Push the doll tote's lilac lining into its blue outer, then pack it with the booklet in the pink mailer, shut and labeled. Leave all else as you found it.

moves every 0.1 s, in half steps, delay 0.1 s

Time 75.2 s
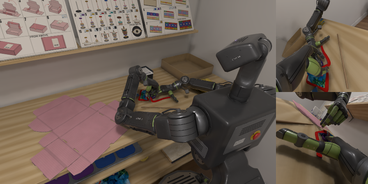C535 R543690498455589490414454479096t622502532i524629611m504640614r485629611l467616593e648650472 L528667480506600503407507463014t521480625i521432626m505469599r490462558l479462555e488649406

Lm500504491
Lm500501493
L500500500m500500494
L500502503500502500500m500499495
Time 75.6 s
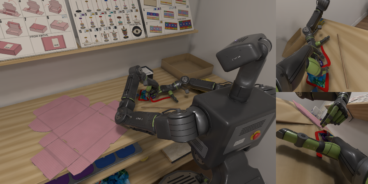C535 R543690498455589490414454479096t622502532i524629611m504640614r485629611l467616593e648650472 L528667480506600503407507463012t521480625i521432626m505473589r490462558l479462555e488649406

L497506505m500499495
L494514508498504501500m500499495
L492520509500504503500m500498495
L494522508500504503500m500498495
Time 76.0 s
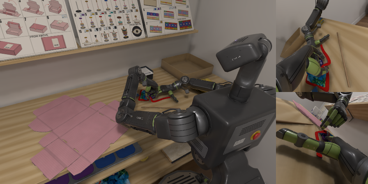C535 R543690498455589490414454480096t622502532i524629611m504640614r485629611l467616593e648650472 L527671482505600502406506466013t521480625i521432626m506471581r490462558l479462555e490649407

L497524505m500498495
L498522501m500498495
L500520500m500497495
L500516500m500497496
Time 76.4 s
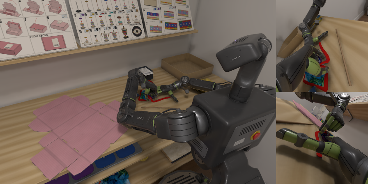C535 R543690498455589490414454479096t622502532i524629611m504640614r485629611l467616593e648650472 L526675483505600501406505467015t521480625i521432626m506469576r490462558l479462555e490650407

L500510500m500497496
Lm500497496
Lt499499500m500497496
Lm500497496
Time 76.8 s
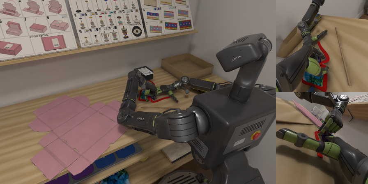C535 R543690498455589490414454480096t622502532i524629611m504640614r485629611l467616593e648650472 L526677483505600502406505467017t521480624i521432626m506464570r490462558l479462555e491650407

Lm500498498
Lt500499500i500507500
Lt503500500i500517494
Lt503487500i500517494
